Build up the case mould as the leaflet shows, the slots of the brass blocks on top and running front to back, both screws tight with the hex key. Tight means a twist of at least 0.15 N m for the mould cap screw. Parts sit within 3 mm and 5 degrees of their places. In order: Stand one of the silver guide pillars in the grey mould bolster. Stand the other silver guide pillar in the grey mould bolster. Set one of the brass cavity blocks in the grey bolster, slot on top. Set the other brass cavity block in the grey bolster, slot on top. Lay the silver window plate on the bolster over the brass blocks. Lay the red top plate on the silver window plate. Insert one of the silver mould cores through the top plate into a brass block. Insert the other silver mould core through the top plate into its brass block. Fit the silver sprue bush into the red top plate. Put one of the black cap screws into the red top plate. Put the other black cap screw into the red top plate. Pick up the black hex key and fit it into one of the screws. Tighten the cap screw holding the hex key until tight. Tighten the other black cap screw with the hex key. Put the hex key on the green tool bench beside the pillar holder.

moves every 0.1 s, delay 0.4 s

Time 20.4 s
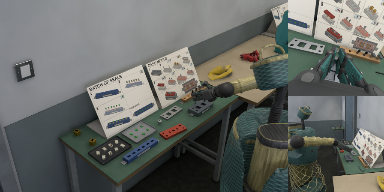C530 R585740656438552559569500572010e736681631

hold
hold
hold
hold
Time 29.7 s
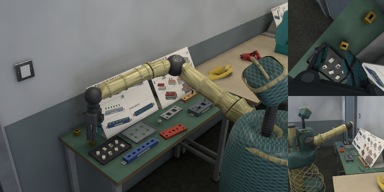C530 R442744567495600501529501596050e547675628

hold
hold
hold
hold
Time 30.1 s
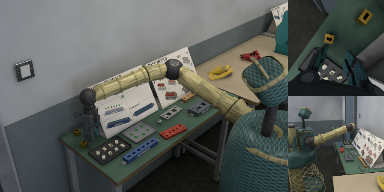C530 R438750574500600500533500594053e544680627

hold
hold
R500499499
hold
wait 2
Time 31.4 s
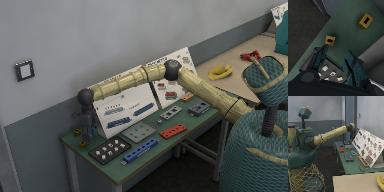C530 R435750572500600500532500595053e542681625

hold
R500500499
hold
R500500499500500500497
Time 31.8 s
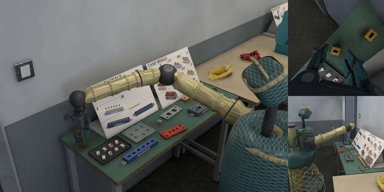C530 R426750569500600500528500596053e536683617

R500505501
R500511501500500500497
R500514500
R500512500
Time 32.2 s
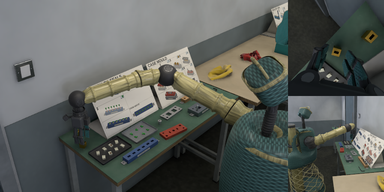C530 R426750568500600500528500596053e536683616

R500508500
R500504500
hold
R500500499500500500460
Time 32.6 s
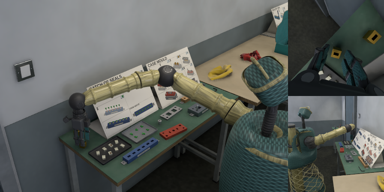C530 R426754569500600500528500596048e535685617

R500499499500500500460
R500499500500500500460
R500499500501500500468
hold
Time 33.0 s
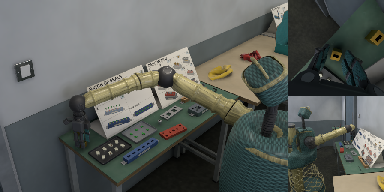C530 R426757569500600500528500596048e535686617

hold
R500495500
R500488500
R501473499
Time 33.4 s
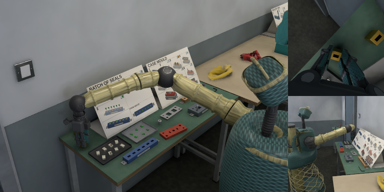C530 R426757569500600500528500596028e535686617

R501460499
R504451502500499500500
R509449505500498500500
R523458512500496500500e520482519
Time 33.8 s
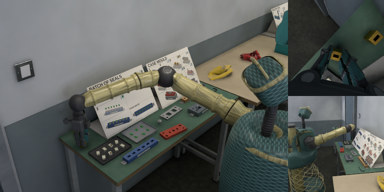C530 R425754569500600500528500596028e535685616

R536471519500493500500
R545485525499492500500
R548494525499491499500
R549499525500490499500
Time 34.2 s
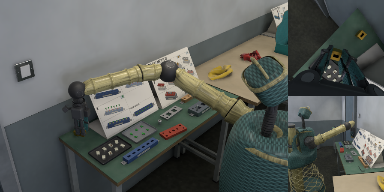C530 R427735570500600500526500597028e538676616

R549500526500491498500
R550500527500491498500
R550499527500491499500
R549500527500491499500
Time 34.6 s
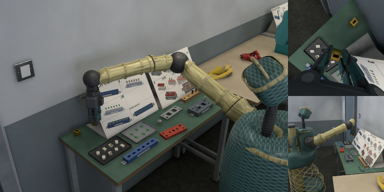C530 R445727579499600500515500599028e554671633

R549500526500490499500
R549500526500490499500
R549500526500491499500e546512529
R550500526500491499500e547515527
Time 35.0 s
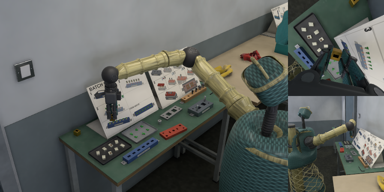C530 R467727590499600501501499600028e572671649

R550501526500491499500
R549500526500491498500
R549499526500491498500
R549500526500490499500
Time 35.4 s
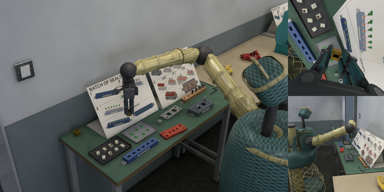C530 R488727602499600501487499599028e592674662

R550500526500490499500
R550500526500491499500
R549500526500491499500
R549500526500491499500
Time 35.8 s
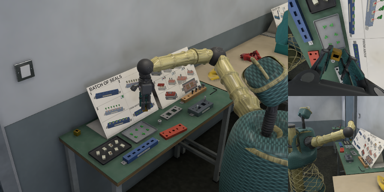C530 R510727613499600501473499596028e614680672

R549500526500491499500
R550500526500490499500
R550500526500490499500
R550500526500491499500
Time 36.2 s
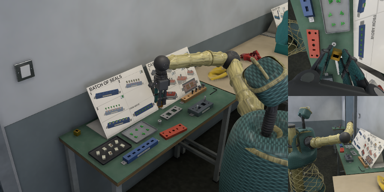C530 R531727624499600500460499592028e638689678

R549499526501491498500
R549499526501491498500
R546500524500491499500
R534502517500493499500
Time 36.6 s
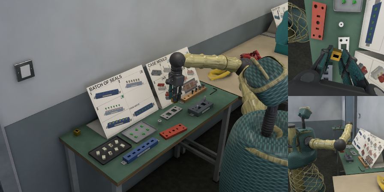C530 R553727636499600500447499585028e661703679

R519502509
R511502505501498499500
R510502504500498499500
R511501505500498500500e512505496
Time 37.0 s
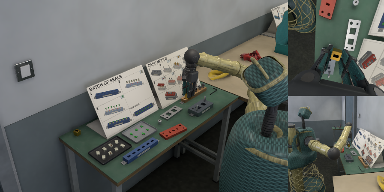C530 R574727647499600500436499577028e680718676

R511502506500498500500e515501495
R512502506500498500500e515500495
R513505506500497500500e515505494
R515513507500497499500e520509492
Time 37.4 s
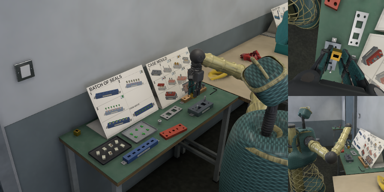C530 R581728650500600500433500574028e686724674

R515521507501497499500
R510528505
R504530501
R500527499
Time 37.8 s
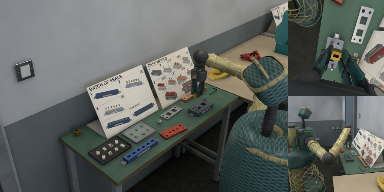C530 R586730653500600500430500572028e692725672

R500520499500500501500
R500510499
hold
hold
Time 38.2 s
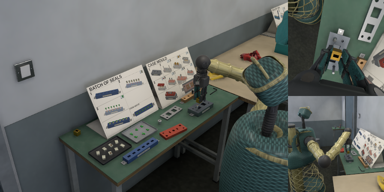C530 R590742656501600501428500570028e700730668

hold
R500500499
R499503499
R499504498
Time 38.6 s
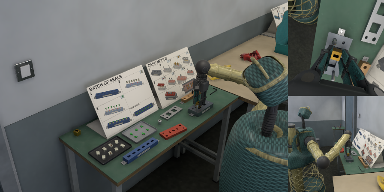C530 R590747655500600501428499570028e703731666

R499505498
R500505499
R500504499
R500505499
R500505499
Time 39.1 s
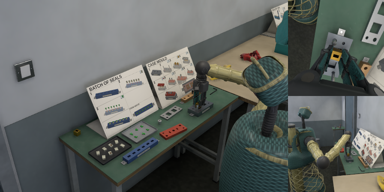C530 R590749655500600501428500570028e703731666

R500504499
R500503499
R500502499
hold
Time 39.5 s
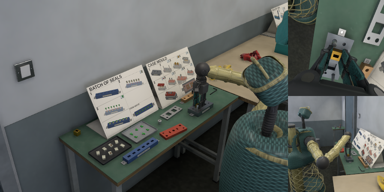C530 R590751655500600501428499569028e704731666

hold
R500499499500500500512
hold
hold
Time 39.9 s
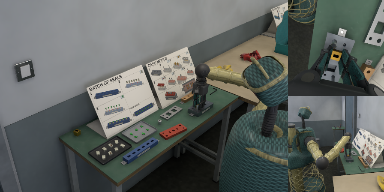C530 R590753655500600501428499569028e704732666

hold
hold
hold
R500498499
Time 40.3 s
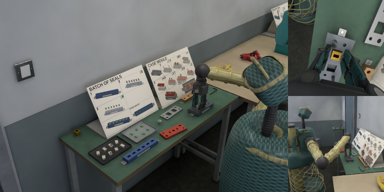C530 R590753655500600501428499569040e704732666

R500495500e500495500
R500491500e500490500
R500487499e500486499
R500483499e500482499
R500478499e500478500
R500475499e498481501
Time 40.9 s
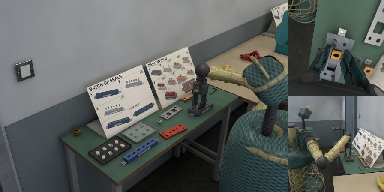C530 R590752655500600501428499569040e704731666

R500475500e498481501
R499478500e499480500
R500479499e500479500
R500478499e500478500
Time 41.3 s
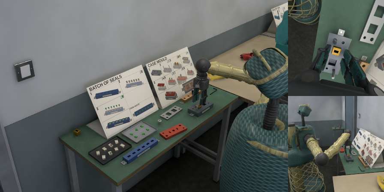C530 R590743655500600501428499569040e704723665

R500480499e500480500
R500481500e500482500
R500481500e500481500
R500483499e500483500
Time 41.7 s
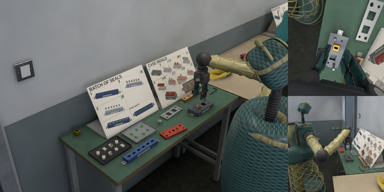C530 R590733655500600501428499569040e704715666

R500485499e500485500
R500485500e499485499
R500481500e500481500
R499481499e500481500
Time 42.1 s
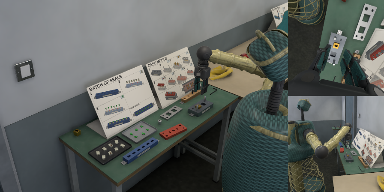C530 R590725655500600501428499569040e704706666

R500480498e500481500
R500480499e500479499
R500478500e500478500
R500478500e500480500
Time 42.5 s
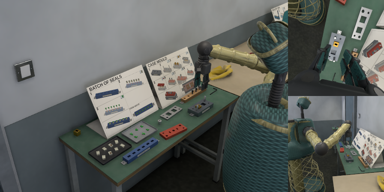C530 R590718655500600501428499569040e704699666

R500479499e500480500
R499480499e500479500
R499478499e500478500
R500476499e500477500
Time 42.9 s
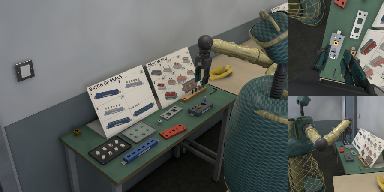C530 R590709655500600501428499569040e704690666

R500477499e500477500
R500478499e500479500
R500478500e500479500
R500480500e501478499
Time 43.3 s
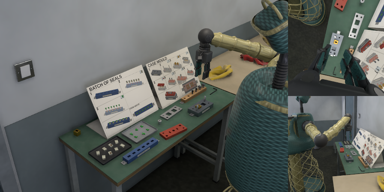C530 R590700655500600501428499569040e704681666

R500484499e502478499
R500487499e502483499
R500492499e499492500
Re500497500
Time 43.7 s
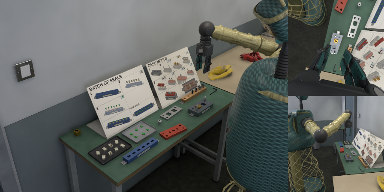C530 R590690655500600501428499569040e704671666

hold
hold
hold
R490502492
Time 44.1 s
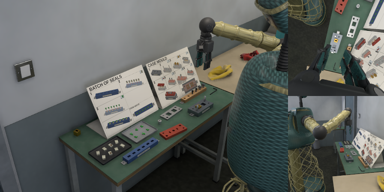C530 R590686655500600501428499569040e704664665

R479507485
R467512478500499500500
R460514473500499500503
R458515470500499500500
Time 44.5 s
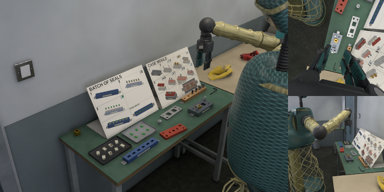C530 R590686655500600501428499570040e704664665

R457516469
R457516469500499501500
R456515470500498501500
R456515470
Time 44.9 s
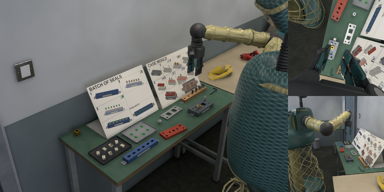C530 R575691645500600501427500569043e692658672

R457516470
R457516469499499501500
R457516469500498501503e441489502
R456516470500499501503e440494499
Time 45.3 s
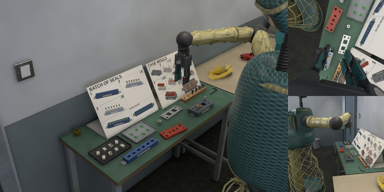C530 R556699632501600501426500567043e669649679

R456516470500499501500
R456516469
R457516469500499501500
R457516469499499501500
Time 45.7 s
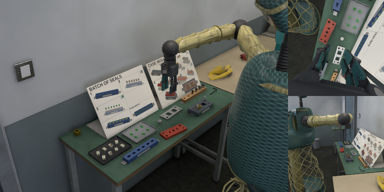C530 R538706619501600501425500566045e643642681

R456516470
R456516470500499502500e448504484
R457516470500498502500e449505481
R457515470e449504478
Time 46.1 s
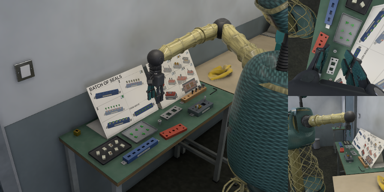C530 R519714606501600501424500565046e616640678

R456515469500499501503e451506477
R456516469500499501500e451508474
R457517470500499501500e453509472
R456516471500499501500e456509471
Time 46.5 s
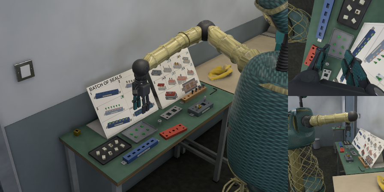C530 R500721593501600500423500564046e592640671

R456517471500499501500e459510470
R455516473500499501500e461511469
R453516478500498501500e463512468
R450516485e465513467
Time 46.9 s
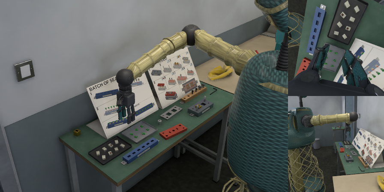C530 R481728580501600500422500563049e570643660

R449516493500499501500e471515470
R449514503
R449512513500499502503
R451511522500498502500
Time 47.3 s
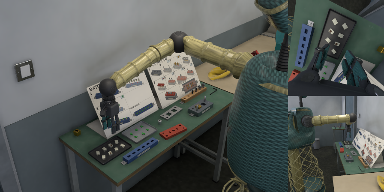C530 R461736570501600500421501561049e552648646

R454509529
R456508532
R458508532500499501500
R465508529
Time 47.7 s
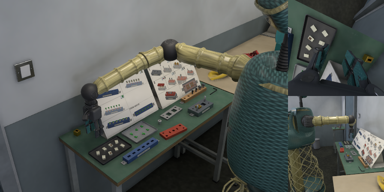C530 R439742572501600500420501559052e540654633

R473509525
R480507522
R486506518501499502500
R492503511
